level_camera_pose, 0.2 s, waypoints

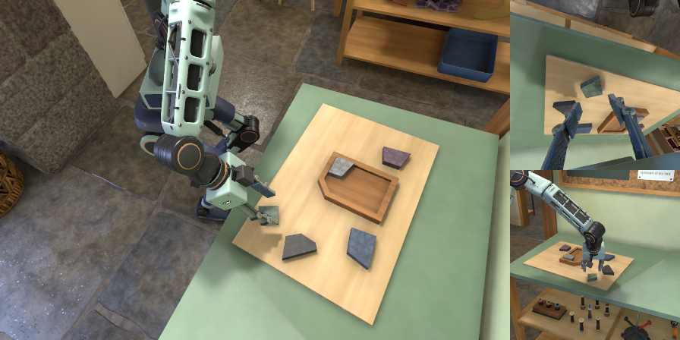R -18 656 309, 52 86 2, -5 0 100, 62. Base. Camera 731, -6 85 53, 100 7 0
R496664327552586502495500600062 B500500500

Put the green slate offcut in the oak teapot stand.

R496667327
